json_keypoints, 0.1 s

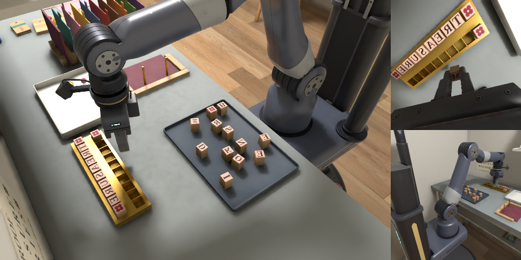R 569 -34 863, 0 1 -100, -36 -93 -1, 19. Base. Camera 706 423 1390, -39 -55 -74, -82 58 0
{"arm": {"points": [569.5, -35.2, 983.1, 576.2, -16.1, 863.2, 562.0, -52.5, 863.0]}, "base": [0.0, 0.0, 0.000]}

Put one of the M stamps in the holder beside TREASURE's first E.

{"arm": {"points": [594.3, -46.3, 982.3, 596.4, -28.2, 862.4, 592.8, -63.1, 862.2]}}
